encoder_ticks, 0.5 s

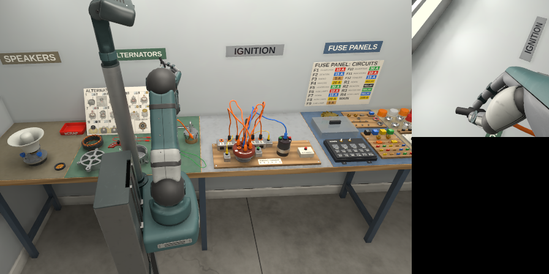R joints -83 25 113 -75 103, 110 641 1401, -50 72 47, 85 52 11, 0, tips 15 37 123, 17 57 124, 7 45 63. Torso joints 745. Base. Camera 71 -661 1895, 14 80 -58, 98 -19 -2
1105,2336,3335,1196,3217,0,15,37,123,17,57,124,7,45,63,745,0,0,2048

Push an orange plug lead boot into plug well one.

1206,2272,3424,1137,3249,0,22,67,109,21,30,110,7,45,63,745,0,0,2048
